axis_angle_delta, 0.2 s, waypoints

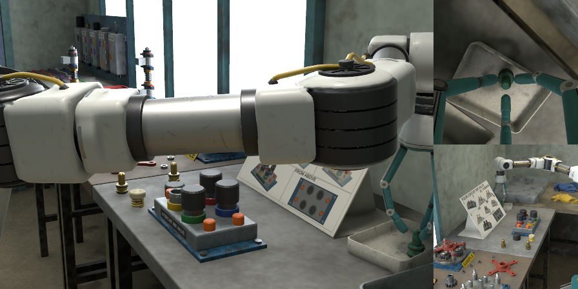R 715 -286 57, 0 0 -100, -99 -14 0, 29, tips 0 -21 200, 18 11 199, -18 11 200. Camera -18 -870 433, 48 84 -25, 87 -50 0

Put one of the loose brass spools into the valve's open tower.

position: -0.3 0.4 4.5; gripper: 2.9; thumb: 0.0 0.1 -0.1; index: -0.1 0.0 0.0; middle: 0.1 0.0 -0.1
